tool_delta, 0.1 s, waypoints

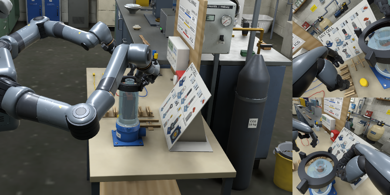R 17 603 1557, -27 90 33, 72 -3 69, 3, tips 17 34 123, 24 54 125, 6 54 124, -14 43 56. L -68 643 1741, -1 100 0, -96 0 -27, 50, tips 17 -13 124, 27 -80 125, 6 -80 124, -13 -40 67. Camera 1744, 2 39 92, 100 -6 0

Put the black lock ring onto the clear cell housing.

R490499522504501501497t505536482i498481491m500483490r500499500 L500500500500500500501t500500500i500499500m500499500r500500499
